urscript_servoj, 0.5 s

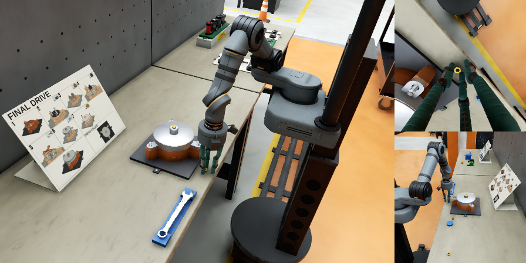R joints 7 -84 47 105 -8 32 -21, 300 349 16, 0 0 -100, -100 0 0, 28. Torso joints 775. Base. Camera 63 1203 818, 26 -77 -58, -92 -37 8
servoj([0.1194, -1.4652, 0.8276, 1.8269, -0.1450, 0.5583, -0.3645])
rq_move(198)
set_torso([0.775])
set_base([0.000, 0.000, 0.0000])

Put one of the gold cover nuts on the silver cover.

servoj([0.1068, -1.4313, 0.8244, 1.8272, -0.1430, 0.5611, -0.6618])
rq_move(193)
set_base([0.000, 0.000, 0.0001])
